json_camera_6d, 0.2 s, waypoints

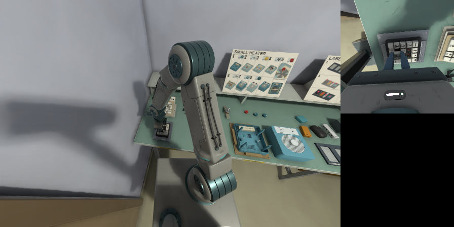R -66 103 792, 1 60 80, 15 -79 59, 17. Base. Camera 766, 0 -60 -80
{"arm": {"position": [-0.066, 0.103, 0.792], "rotation": [-0.989, -0.112, 0.097, 0.148, -0.794, 0.590], "gripper": 0.017}, "base": [0.000, 0.000, 0.000]}

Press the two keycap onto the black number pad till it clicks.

{"arm": {"position": [-0.066, 0.102, 0.792], "rotation": [-0.989, -0.112, 0.095, 0.146, -0.794, 0.590], "gripper": 0.013}, "base": [0.000, 0.000, 0.000]}
